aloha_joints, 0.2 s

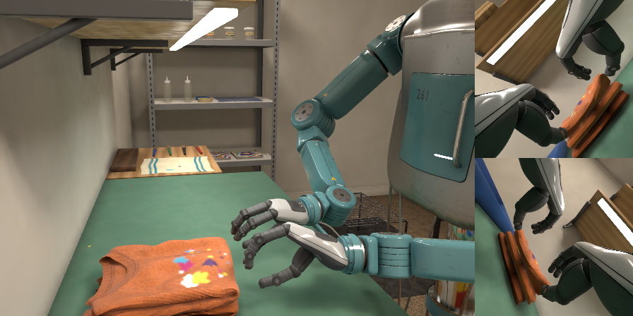R joints 51 17 -108 86 -53 -76 95, 502 -18 81, 84 -5 -54, 51 45 74, 27, tips 15 26 124, 21 68 125, 4 68 125. L joints 6 17 -43 91 -94 -38 101, 503 108 83, 83 2 -55, -54 17 -82, 28, tips 15 -25 124, 21 -68 125, 4 -69 125. Torso joints 375. Base. Camera 643 661 414, -18 -95 -24, -98 18 0
[0.108, 0.299, -0.745, 1.583, -1.636, -0.666, 1.759, 0.29, 0.015, -0.025, 0.124, 0.021, -0.068, 0.125, 0.004, -0.069, 0.125, 0.893, 0.297, -1.888, 1.493, -0.922, -1.333, 1.662, 0.28, 0.015, 0.026, 0.124, 0.021, 0.068, 0.125, 0.004, 0.068, 0.125, 0.375, 0.000, 0.000, 0.000]

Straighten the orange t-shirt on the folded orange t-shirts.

[0.092, 0.307, -0.713, 1.646, -1.554, -0.624, 1.674, 0.29, 0.015, -0.025, 0.124, 0.021, -0.069, 0.126, 0.004, -0.069, 0.126, 0.911, 0.331, -1.870, 1.558, -0.891, -1.323, 1.637, 0.28, 0.015, 0.026, 0.124, 0.021, 0.068, 0.125, 0.004, 0.068, 0.125, 0.375, 0.000, 0.000, 0.000]
